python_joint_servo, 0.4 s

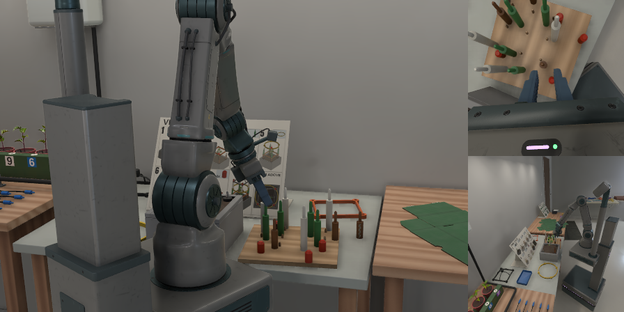R joints -20 12 11 136 -53 32 111, 422 117 894, 35 -24 -91, -57 -82 0, 24. Torso joints 461. Base. Camera -651 -845 1367, 69 69 -24, 70 -71 -3
arm.servo_j([-0.355, 0.213, 0.199, 2.382, -0.919, 0.557, 1.946])
arm.gripper.move(0.024)
torso.move(0.461)
base.move(0.000, 0.000, 0.000)

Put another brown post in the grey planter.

arm.servo_j([-0.398, 0.333, 0.129, 2.362, -1.114, 0.502, 2.146])
